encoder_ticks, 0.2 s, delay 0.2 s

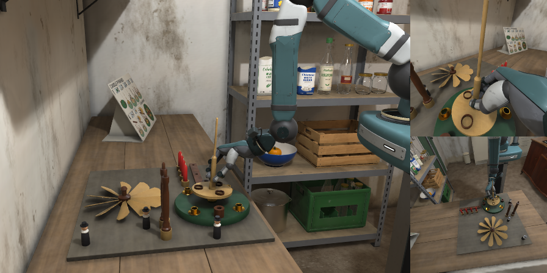R joints 18 48 135 -57 53, 525 -110 111, 55 33 -77, 54 -84 2, 9, tips 15 34 124, 23 56 125, 6 59 125. Torso joints 712. Camera 608 848 521, -6 -96 -29, -100 5 2
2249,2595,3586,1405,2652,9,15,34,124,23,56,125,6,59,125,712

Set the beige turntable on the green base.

2248,2587,3584,1427,2640,0,15,37,123,23,55,125,6,58,124,712
